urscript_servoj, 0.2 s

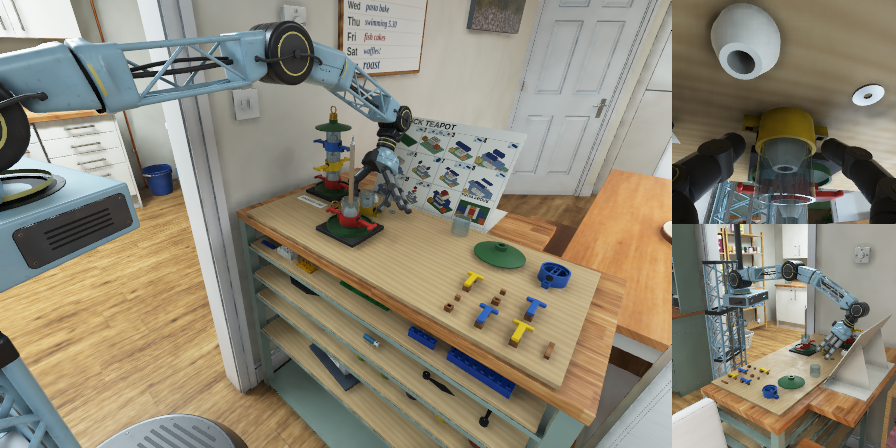R joints 20 78 -1 41 -6 94 79, 774 -296 47, -55 7 -83, -13 -99 0, 74, tips 0 -50 175, 30 124 157, 0 47 178, -30 123 159. Torso joints 635. Camera -103 -609 471, 79 38 -48, 44 -90 1
servoj([0.3422, 1.3534, -0.0217, 0.7175, -0.1038, 1.6472, 1.3743])
rq_move(132)
set_thumb([0.000, -0.050, 0.175])
set_index([0.030, 0.124, 0.157])
set_middle([0.000, 0.047, 0.178])
set_ring([-0.030, 0.123, 0.159])
set_torso([0.635])

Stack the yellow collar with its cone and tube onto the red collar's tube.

rq_move(144)
set_thumb([0.000, -0.045, 0.175])
set_index([0.030, 0.124, 0.158])
set_middle([0.000, 0.042, 0.178])
set_ring([-0.030, 0.125, 0.157])
